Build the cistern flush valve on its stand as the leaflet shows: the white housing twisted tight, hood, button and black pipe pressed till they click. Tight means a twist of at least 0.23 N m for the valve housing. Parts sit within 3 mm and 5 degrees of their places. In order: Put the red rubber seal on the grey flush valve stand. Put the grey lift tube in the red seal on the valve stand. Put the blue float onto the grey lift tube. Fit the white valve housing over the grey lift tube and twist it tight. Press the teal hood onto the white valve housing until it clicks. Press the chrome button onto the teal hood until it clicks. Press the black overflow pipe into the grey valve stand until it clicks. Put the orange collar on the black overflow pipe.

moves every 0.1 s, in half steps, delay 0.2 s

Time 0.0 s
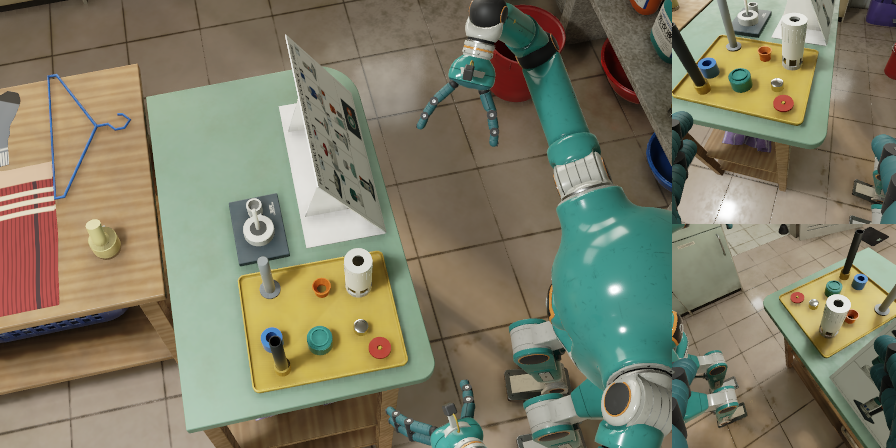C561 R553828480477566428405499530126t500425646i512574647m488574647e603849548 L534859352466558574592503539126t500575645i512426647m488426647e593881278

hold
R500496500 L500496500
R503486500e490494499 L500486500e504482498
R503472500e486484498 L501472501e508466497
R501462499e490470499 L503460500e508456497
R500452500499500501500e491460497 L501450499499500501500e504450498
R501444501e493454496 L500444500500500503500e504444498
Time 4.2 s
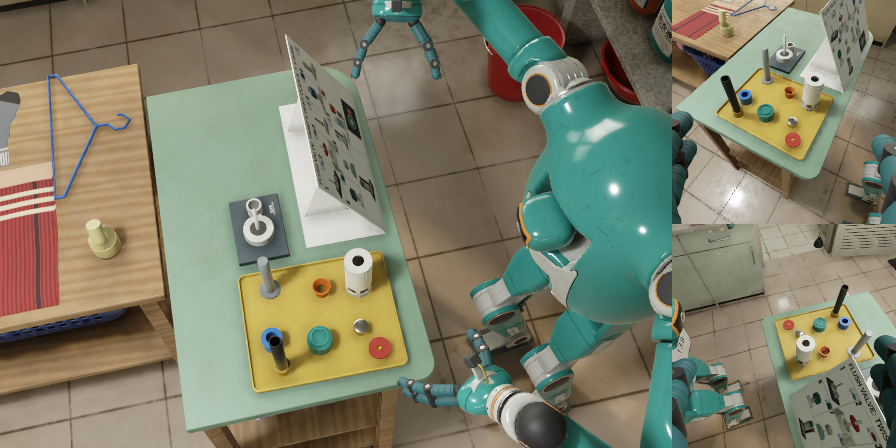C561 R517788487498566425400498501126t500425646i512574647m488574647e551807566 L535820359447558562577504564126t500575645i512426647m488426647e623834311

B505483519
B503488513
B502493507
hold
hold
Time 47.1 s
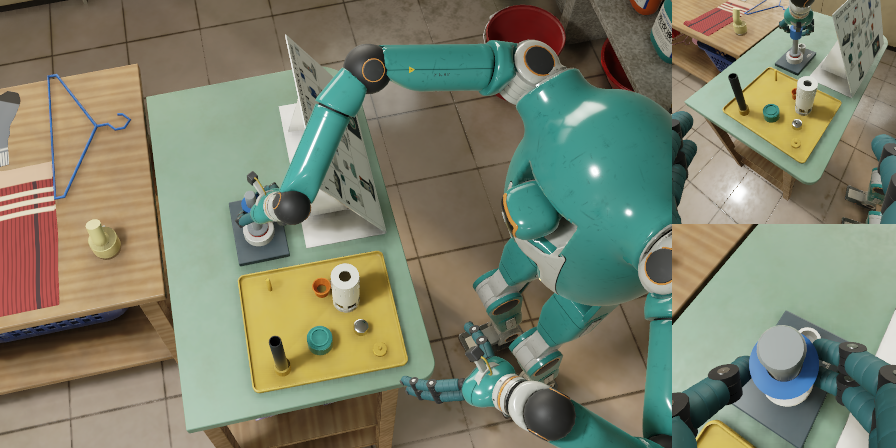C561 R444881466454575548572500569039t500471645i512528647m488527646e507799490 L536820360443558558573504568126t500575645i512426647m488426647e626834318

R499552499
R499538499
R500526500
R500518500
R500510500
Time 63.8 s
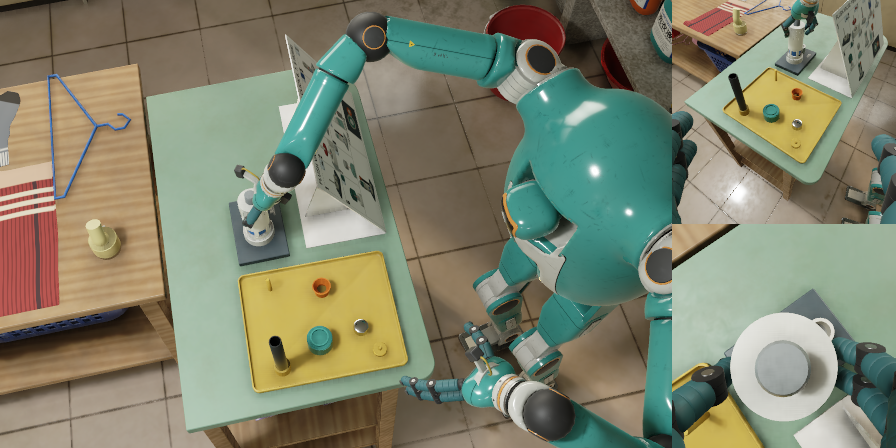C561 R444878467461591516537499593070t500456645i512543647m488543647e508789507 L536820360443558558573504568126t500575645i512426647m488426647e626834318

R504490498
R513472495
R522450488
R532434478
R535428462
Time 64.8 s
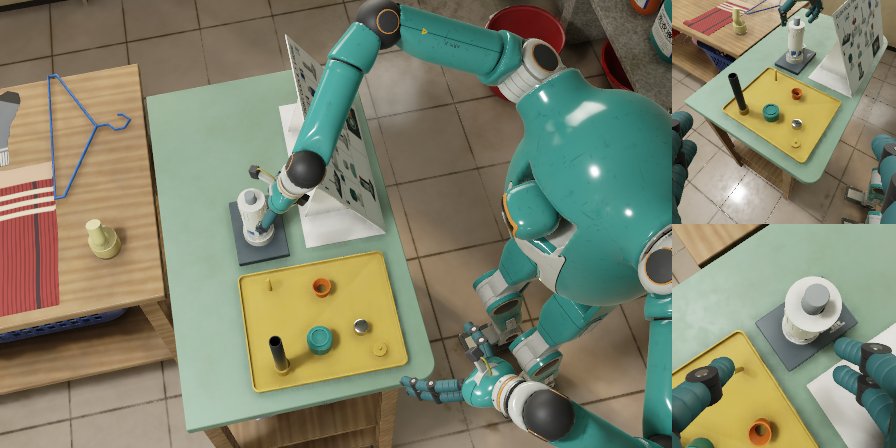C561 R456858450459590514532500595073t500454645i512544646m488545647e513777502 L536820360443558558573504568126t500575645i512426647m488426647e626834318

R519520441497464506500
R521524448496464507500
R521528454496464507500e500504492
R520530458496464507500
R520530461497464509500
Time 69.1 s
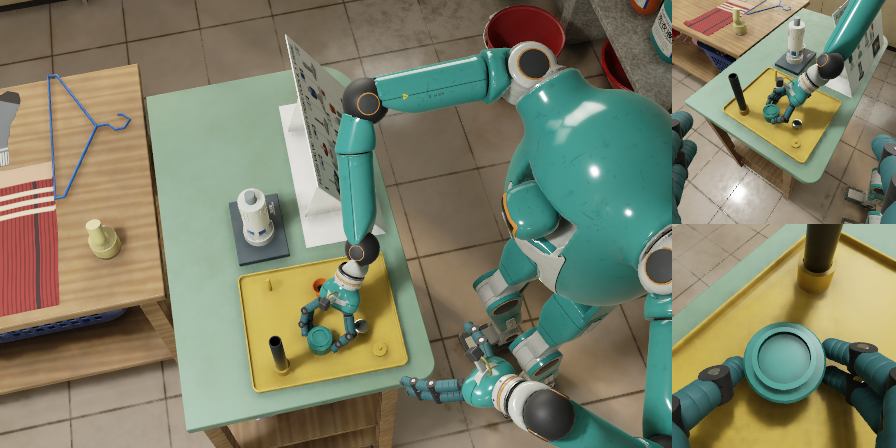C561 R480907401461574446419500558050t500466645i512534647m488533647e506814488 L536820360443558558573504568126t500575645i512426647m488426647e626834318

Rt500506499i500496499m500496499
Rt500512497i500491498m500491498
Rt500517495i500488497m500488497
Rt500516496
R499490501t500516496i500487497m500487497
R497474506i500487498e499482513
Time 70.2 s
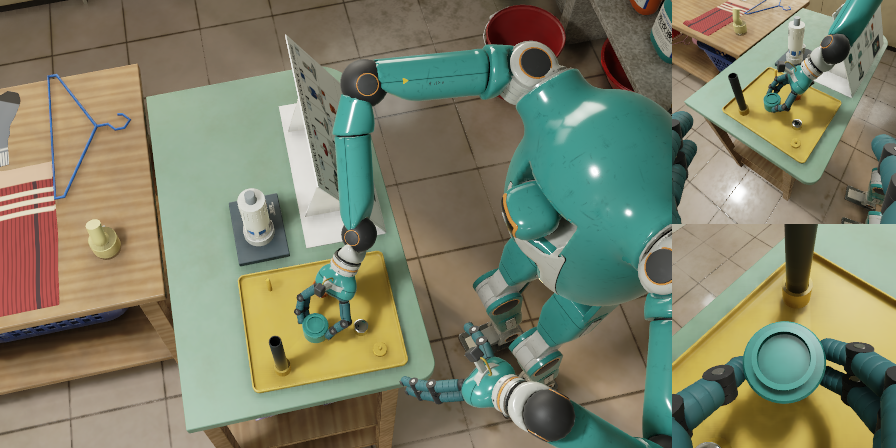C561 R477892407459574447420500561048t500467645i512533646m488532646e506802496 L536820360443558558573504568126t500575645i512426647m488426647e626834318

R468420558501518499500e519422542
R465420561501520499500e523428543
R464426565501520499500e524438547
R464426568501518499500e523456560
R462438574503518497500
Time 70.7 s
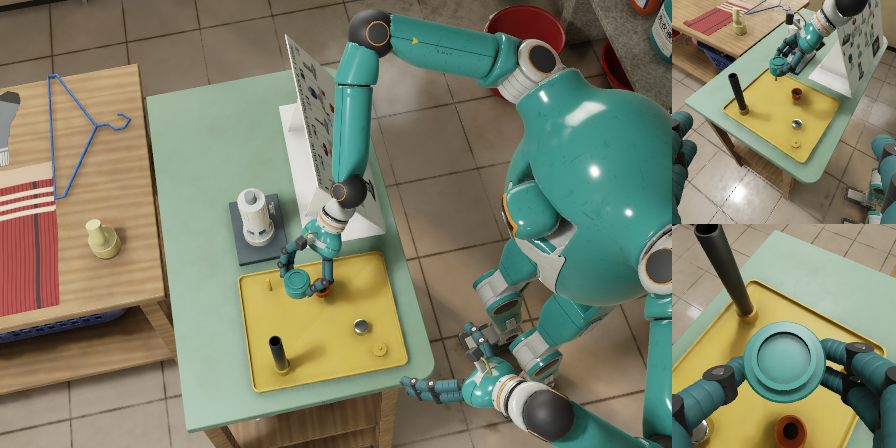C561 R468870424452575454431501573048t500467645i512533646m488532646e511782509 L536819360443558558573504568126t500575645i512426647m488426647e626834318

R458442578503520500500e522478564
R453450582503520500500e519494567
R452464587501518499500e521498566
R451472588500516500500e521506563
R451486588500512500500e518516560
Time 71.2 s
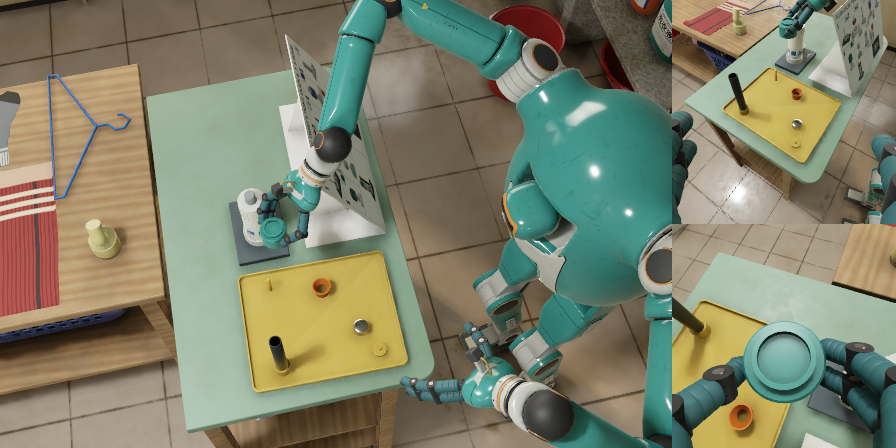C561 R456855446446576464445500584048t500467645i512533646m488532646e517778527 L536820360443558558573504568126t500575645i512426647m488426647e626834318

R452500587501508499500e515520552
R460512575503506500500e510518536
R471510552e509510525
R483510530e503506511
R493506513500500500500
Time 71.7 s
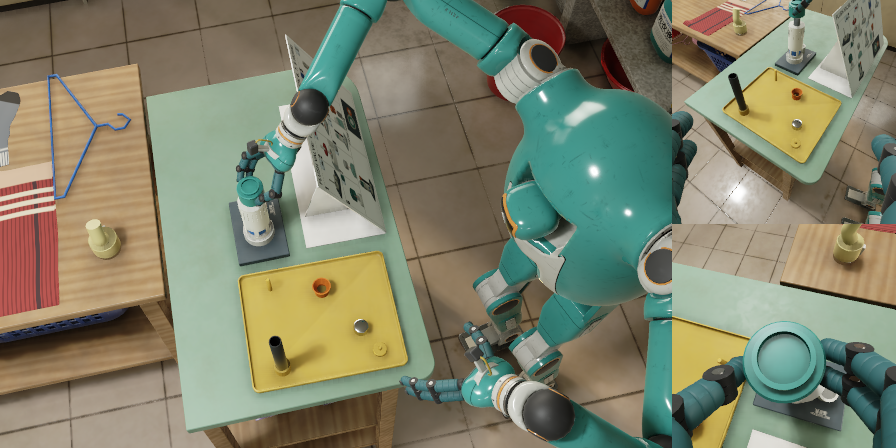C561 R445855467444577469451500587048t500467645i512533646m488532646e521782539 L536819360443558558573504568126t500575645i512426647m488426647e626834318

hold
hold
hold
hold
hold
R500502497
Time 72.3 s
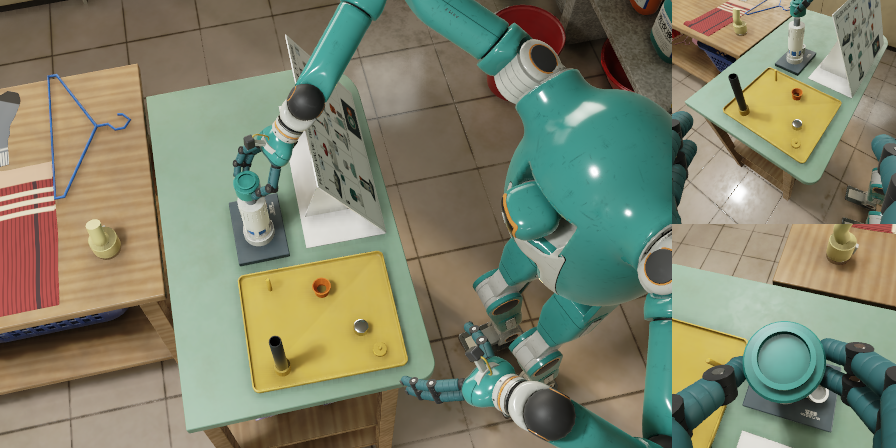C561 R444856469444577469451500587048t500467645i512533646m488532646e521782540 L536820360443558558573504568126t500575645i512426647m488426647e626834318

hold
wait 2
R500508500
R501516499497500500500
R501518499
R500516500
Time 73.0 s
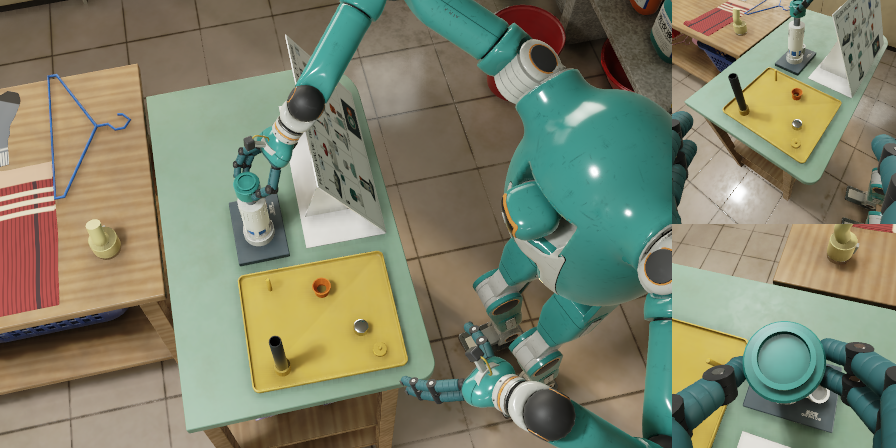C561 R444857469444577469451500587048t500467645i512533646m488532646e520783539 L536820360443558558573504568126t500575645i512426647m488426647e626834318

R500516500
R500516500
R500514500
R500516500
R500516500
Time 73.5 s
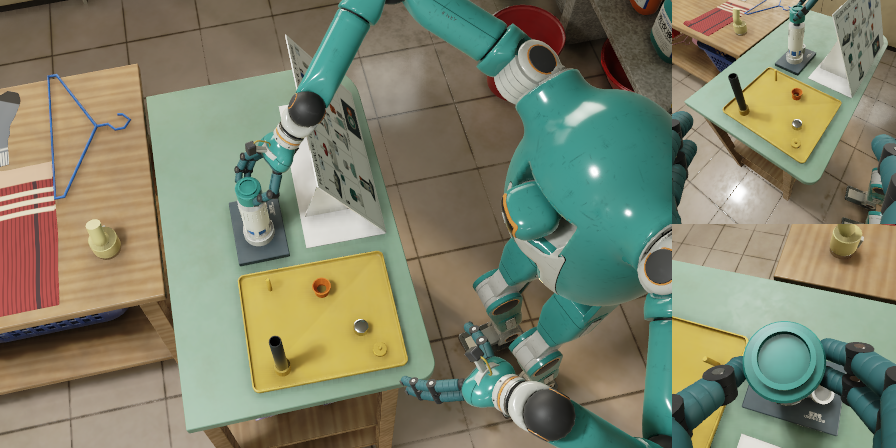C561 R444862468444576468451501587048t500467645i512533646m488532646e519785539 L536820360443558558573504568126t500575645i512426647m488426647e626834318

R500516500
R500514500
R500514500
R500512500
R500508500
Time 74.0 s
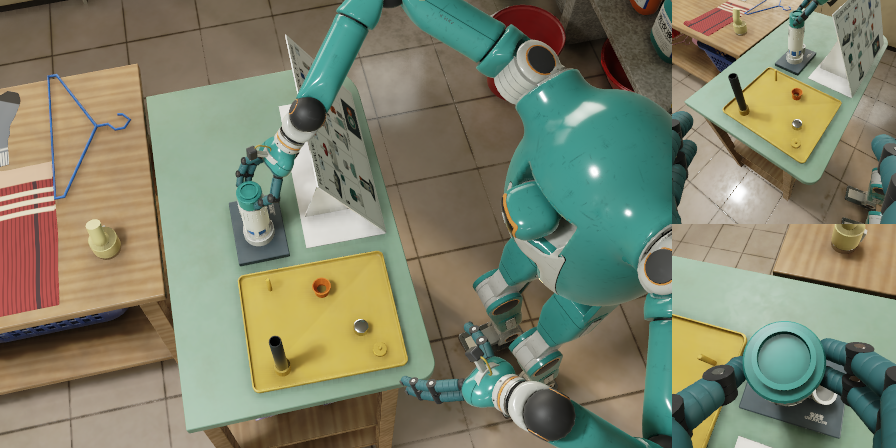C561 R444865468444576468451501587047t500467645i512533646m488532646e518786538 L536819360443558558573504568126t500575645i512426647m488426647e626834318

R500502500
R500496500
hold
hold
hold
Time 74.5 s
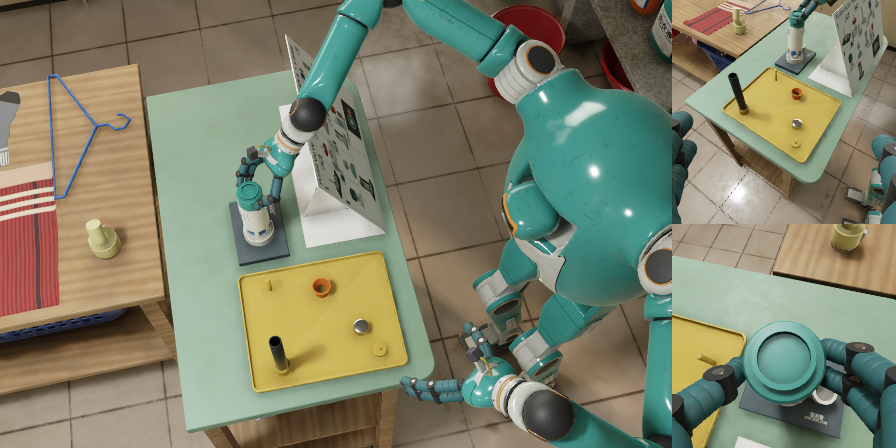C561 R444866468444576468451501587047t500467645i512533646m488532646e518786539 L536820360443558558573503568126t500575645i512426647m488426647e626834318

Ri500487497m500488498
hold
R499496499
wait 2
R500496500t500508499i500493499m500494499
Rt500501500i500499500m500499500
Rt500499500i500502500m500502500
Rt500498500i500503500m500503500
Rt500497500i500504500m500504500
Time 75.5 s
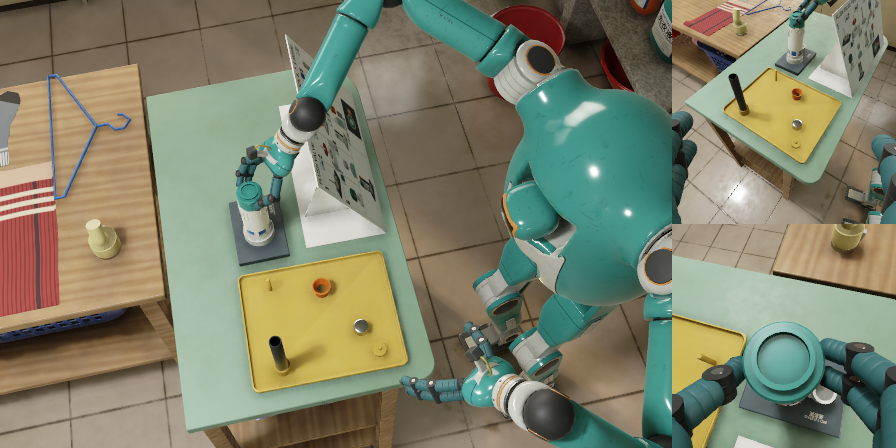C561 R444865469444576468451501587050t500466646i512534647m488533647e518786539 L536819360443558558573504568126t500575645i512426647m488426647e626834318

R500502500t500492500i500508500m500508500
Rt500492500i500507500m500508500
Rt500494500i500505500m500506500
hold
hold
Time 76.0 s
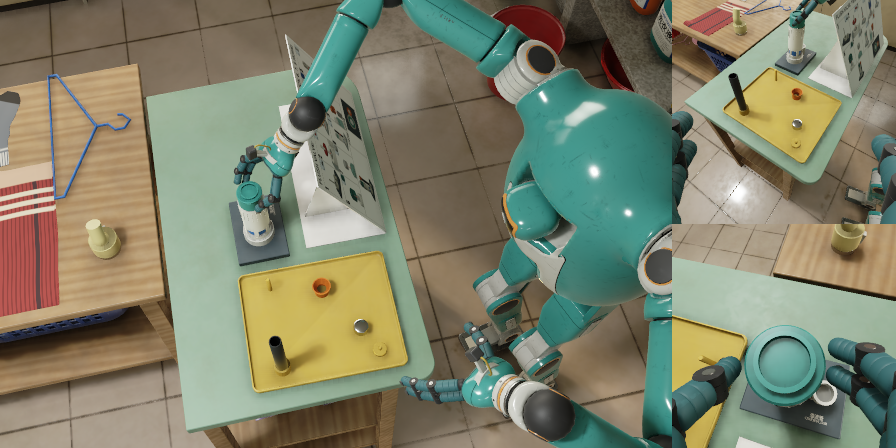C561 R444865468444576468451501587067t500458646i512541647m488541647e518786539 L536820360443558558573504568126t500575645i512426647m488426647e626834318

R507492504
R517476511
R530460506e523476522
R539448493501498499500e522472515
R548446471507494496500
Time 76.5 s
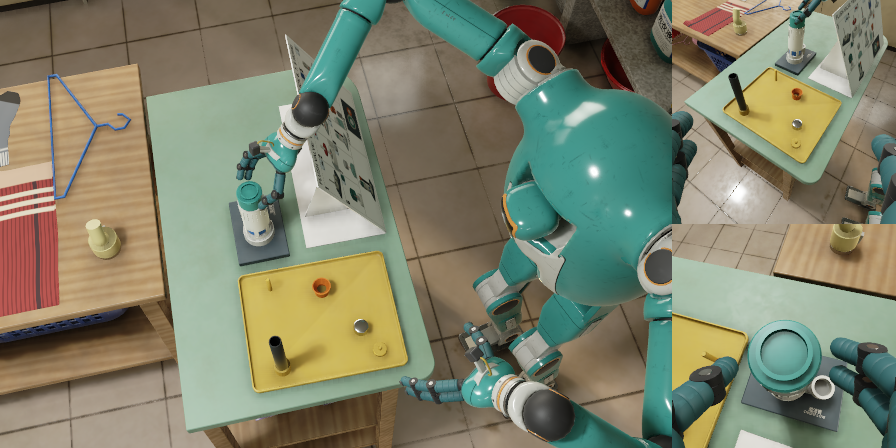C561 R448860470444576468451501587068t500457646i512542647m488542647e521784542 L536820360443558558573504568126t500575645i512426647m488426647e626834318

R559458448511490491500
R567466431511488488500
R569484425514486485500
R568500424515484484500e481474433
R567514423515482484500e480476427
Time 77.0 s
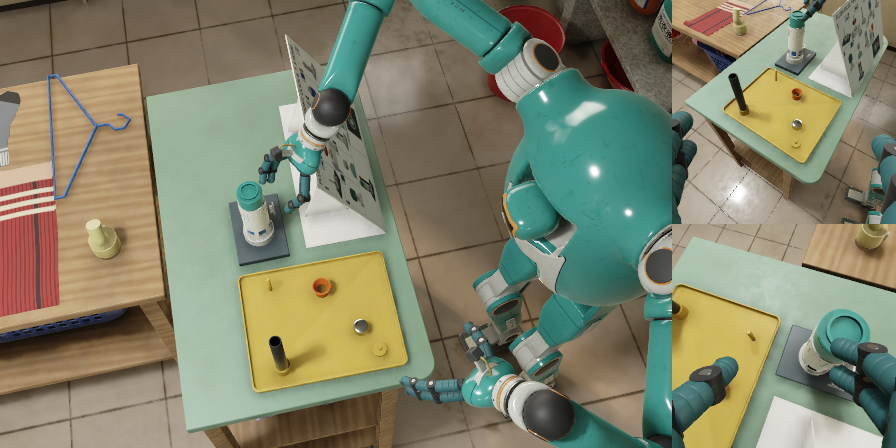C561 R465850455453583470443497582068t500457646i512542647m488542647e522776536 L536820360443558558573504568126t500575645i512426647m488426647e626834318

R562526424516482482500
R560540427518482481500
R557548427516482482500
R553554432516482482500
R551562436516482482500e480524410
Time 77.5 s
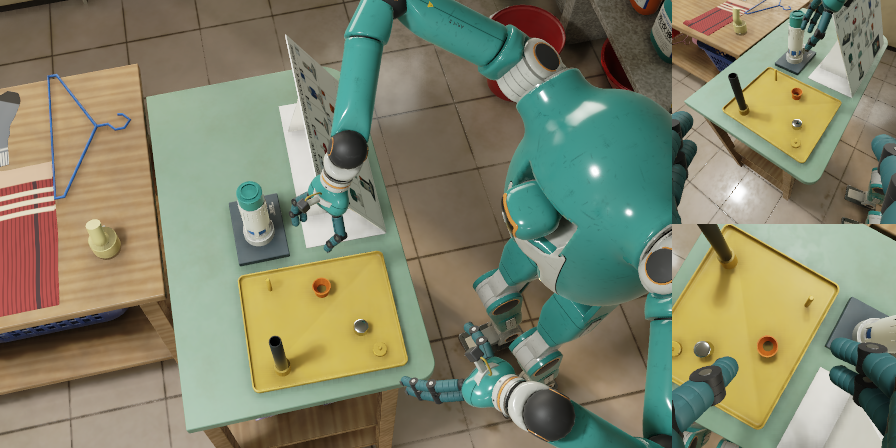C561 R482858435472594478429496571068t500457646i512542647m488542647e515774514 L536820360443558558573504568126t500575645i512426647m488426647e626834318

R549568439515482484500e484532409
R545572440515482484500e485544413
R543572442514484485500e490552417
R541578448512486487500e494558421
R535574451510488490500e500556429
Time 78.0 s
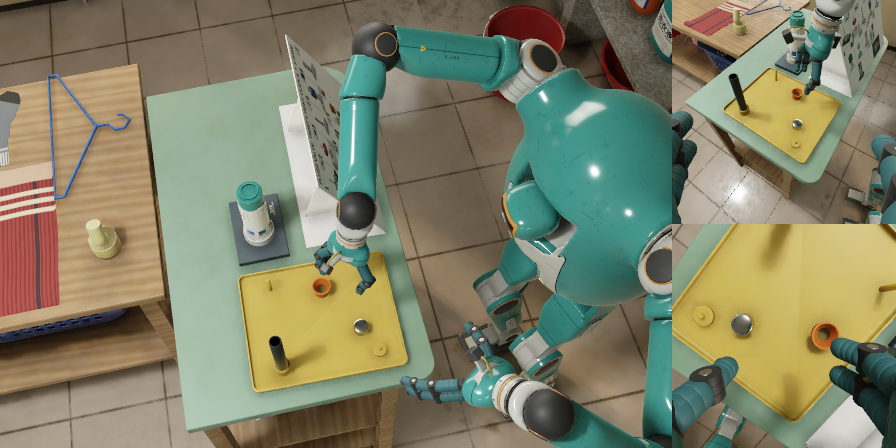C561 R496878418491599490418498557068t500457646i512542647m488542647e511785489 L536820360443558558573504568126t500575645i512426647m488426647e626834318

R530566459505492494500
R522552474
R511528485499500499500
R504512496
hold
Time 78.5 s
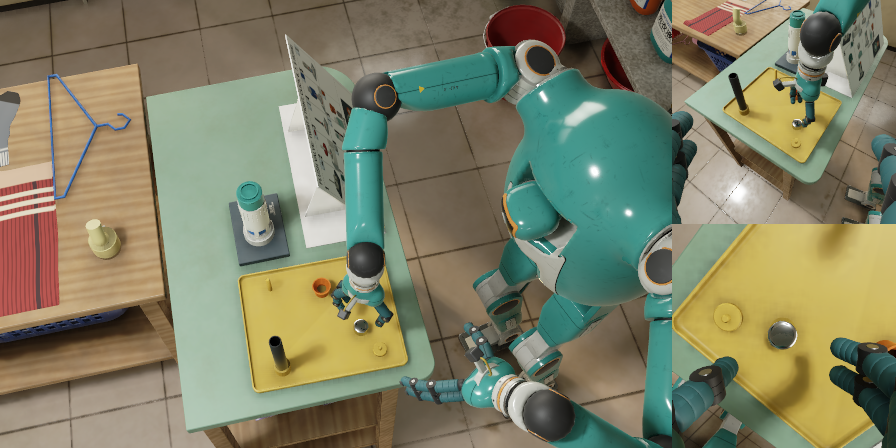C561 R503893409497600494415500552068t500457646i512542647m488542647e511797476 L536820360443558558573504568126t500575645i512426647m488426647e626834318

hold
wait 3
R499498501
hold
hold
hold
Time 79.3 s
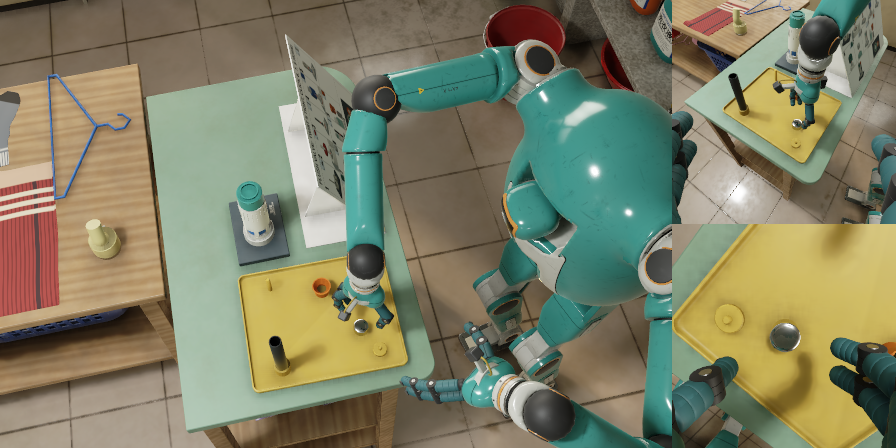C561 R503893409497600494415501552068t500457646i512542647m488542647e511797476 L536820360443558558573504568126t500575645i512426647m488426647e626834318

R500522497501500501500t500505500i500495500m500492500
R500544494m500490500
R500550494t500505500i500495500m500495500
R500542494t500505500i500495500m500495500
R498538496t500505500i500495500
R499532499t500501500i500499500m500499500
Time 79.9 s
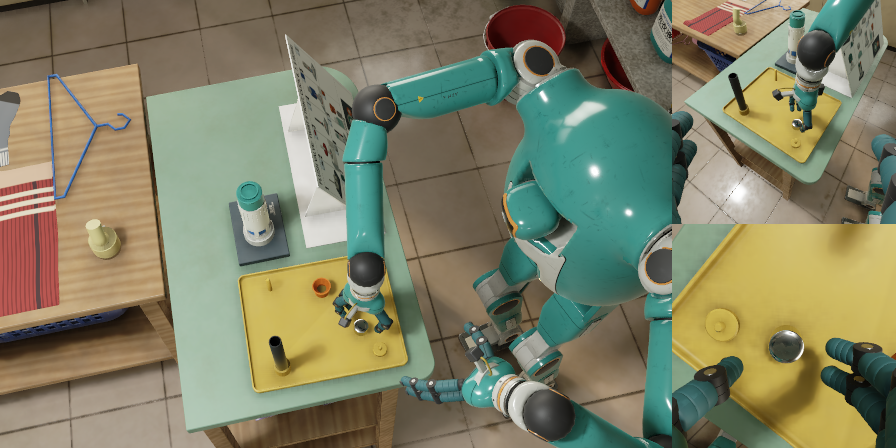C561 R503902408497600495415500552057t500462646i512537647m488535647e511804472 L536820360443558558573503568126t500575645i512426647m488426647e626834318

R499518499t500505499i500496499m500495499
Rt500502500i500498500m500499500
R500500500t500505499i500496499m500496499
Rt500500501i500499500m500501500
Rt500503500i500496500m500496500
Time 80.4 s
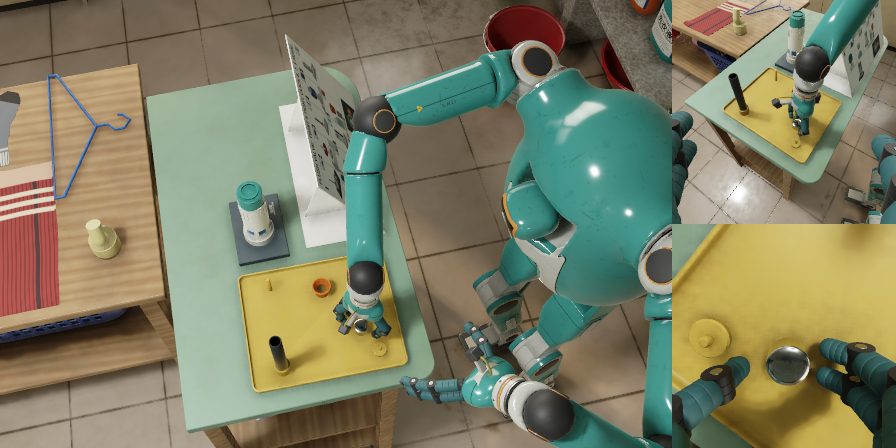C561 R503907407496600495415500553045t500468645i512532646m488530646e511807471 L536820360443558558573504568126t500575645i512426647m488426647e626834318

Rt500504500i500496500m500496500
Rt500505500i500496500
Rt500505500i500496500m500496500
Rt500505500i500496500m500496500
Rt500505500i500496500m500496500
Rt500505500i500496500m500496500
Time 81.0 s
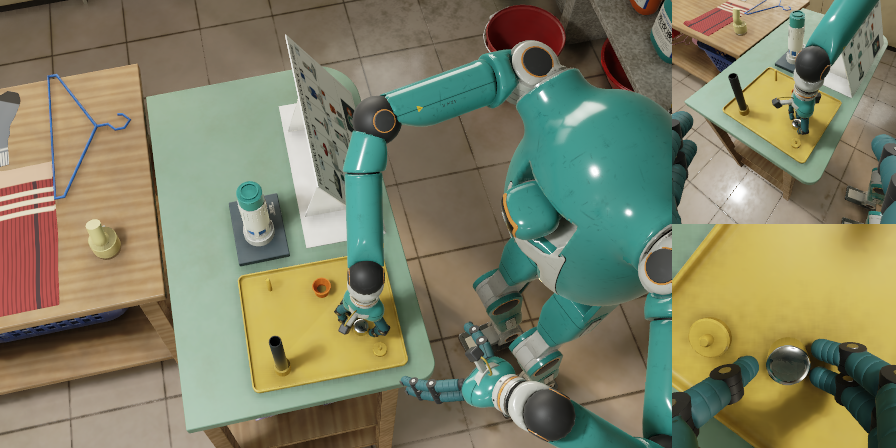C561 R502907407496600495415500553035t500474645i512526646m488525646e511807471 L536820360443558558573504568126t500575645i512426647m488426647e626834318

Rt500505500i500496500m500496500
Rt500505500i500496500m500496500
Rt500499500i500496500m500501500
R500498500t500501500i500501500m500499500
R497484503t500507498i500497499m500495499
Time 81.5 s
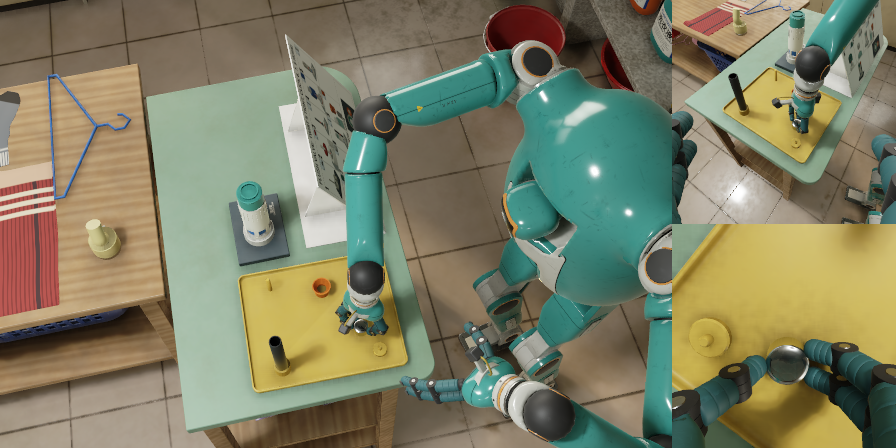C561 R502907407496600495415500553026t500479646i512522646m488522647e511807471 L536820360443558558573504568126t500575645i512426647m488426647e626834318

R492466509t500513496i500493498m500491498
R479446519
R470434532500504500500i500491498m500490497e493452540
R459426541500510500500t500511496e493446548
R454428547500516500500e495454553
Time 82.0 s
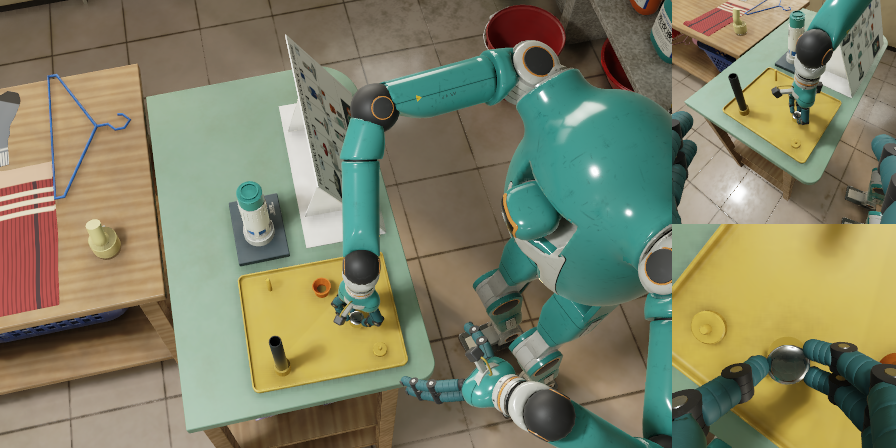C561 R498896412496600494416499554024t500480645i512522646m488522647e510799478 L536820360443558558573504568126t500575645i512426647m488426647e626834318

R450428551500520500500m500490497e496460557
R447428551500520500500t500512496i500491497e501462555
R447434554501522499500e502468551
R445436556501524499500m500489497
R444436557500524500500t500513495
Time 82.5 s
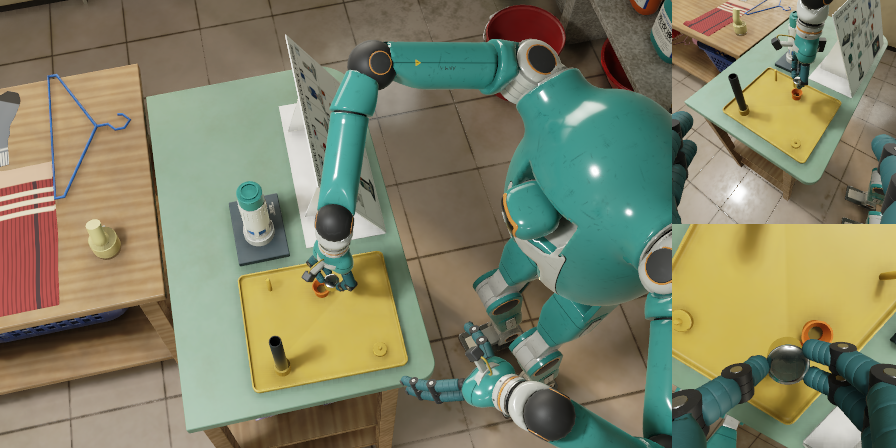C561 R485876426495600495426500568024t500481645i512521646m488521647e509788493 L536820360443558558573504568126t500575645i512426647m488426647e626834318

R440438559501524501500i500490497
R439444560501524501500
R437448562500524500500
R436454566501522499500t500514495m500488496
R435458567503522500500i500489497e505492521
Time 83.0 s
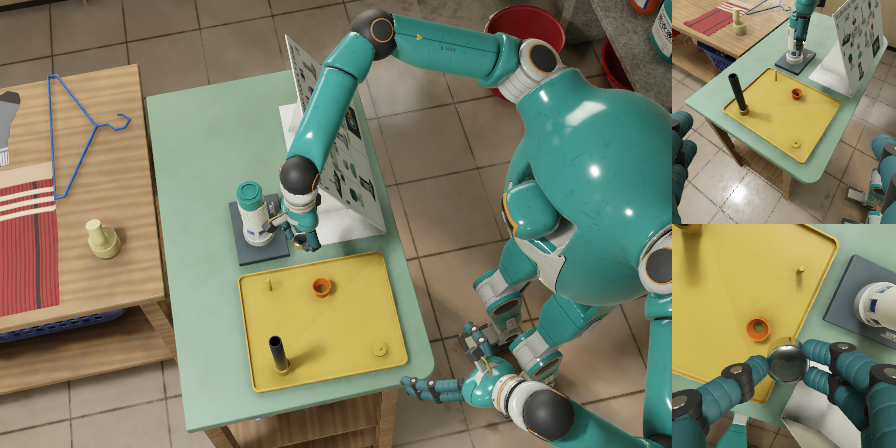C561 R468860442494600496444500583023t500481645i512521646m488521647e511783505 L536820360443558558573504568126t500575645i512426647m488426647e626834318

R435464567501520501500e503496517
R433468566501516501500t500515494e499504513
R434480565500512500500e496514507
R439494560e493520502
R454500544
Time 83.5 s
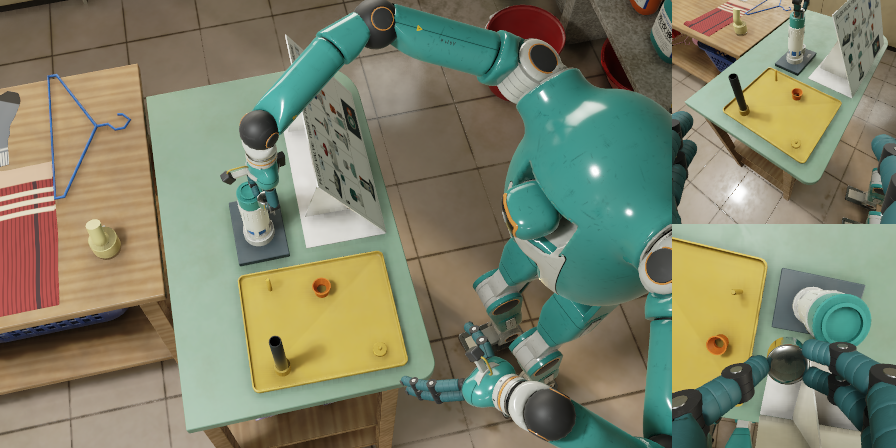C561 R450852461494600497458500591023t500481645i512521646m488521646e510784509 L536820360443558558573503568126t500575645i512426647m488426647e626834318

R474514528
R488508513
hold
hold
hold
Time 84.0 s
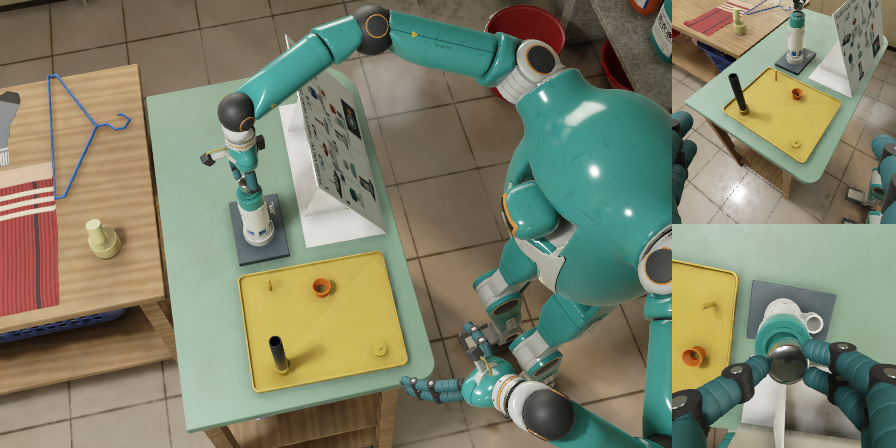C561 R443852468494600497459500591023t500481645i512521646m488521646e509787509 L536819360443558558573504568126t500575645i512426647m488426647e626834318

hold
R501508496
R503516494
R501520496
R500518497
R500516500
R500514500
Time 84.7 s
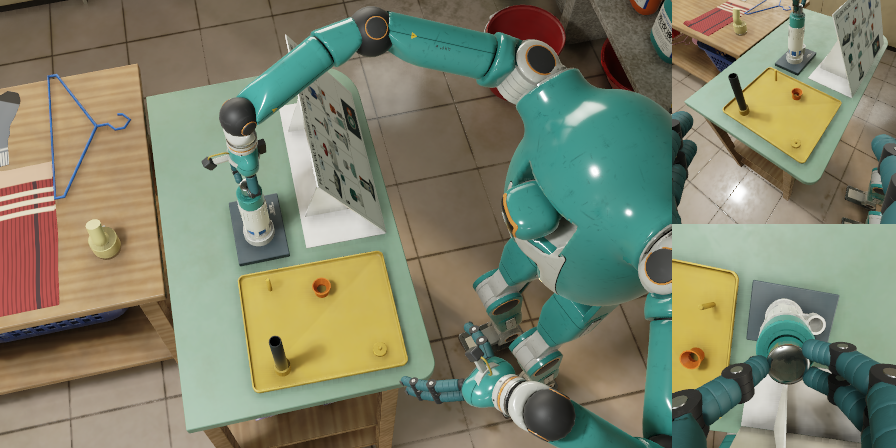C561 R443856467494600498459500591023t500481645i512521646m488521646e509788509 L536820360443558558573504568126t500575645i512426647m488426647e626834318

R500510500
R500508500
R500502500
R500496500
R500494500
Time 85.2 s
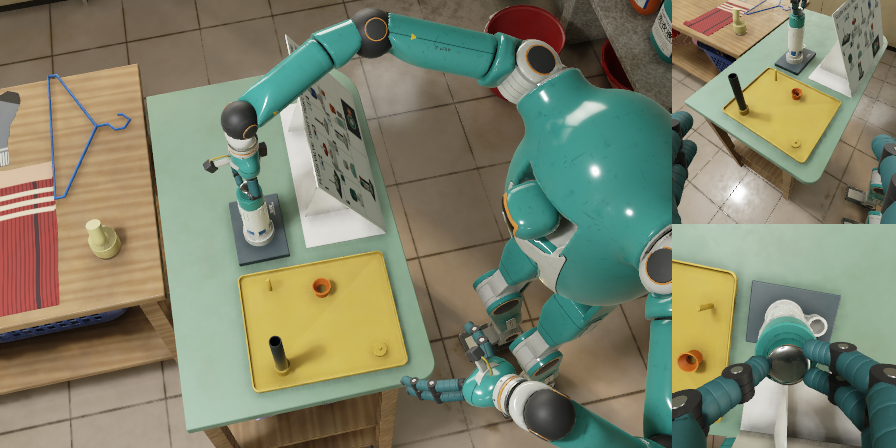C561 R444857467493600498459499591023t500481645i512521646m488521646e509789509 L536820360443558558573504568126t500575645i512426647m488426647e626834318

hold
hold
hold
Rt500511496i500491497m500491497
Rt500504499i500497499m500497499
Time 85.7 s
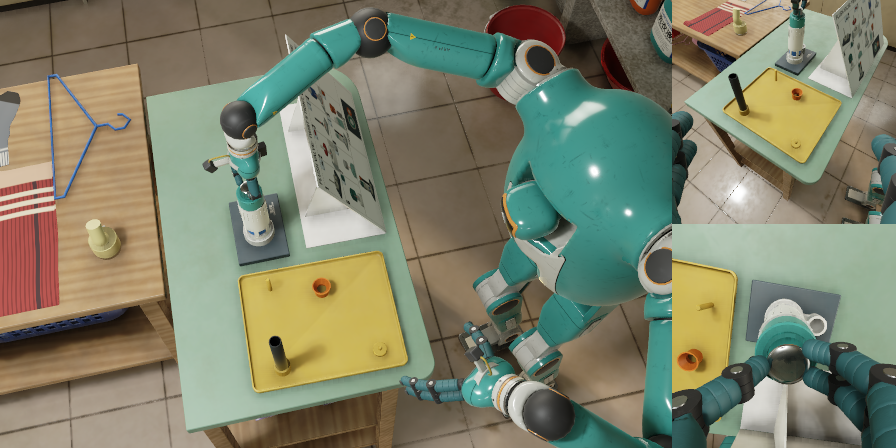C561 R444857467494600498459500591024t500481645i512521646m488521646e509789509 L536819360443558558573504568126t500575645i512426647m488426647e626834318

Rt500499500i500501500m500501500
Rt500498500i500502500m500502500
Rt500497500i500503500m500503500
Rt500496500i500504500m500504500
R500504500t500491500i500507500m500508500
Rt500492500m500506500
Rt500494500
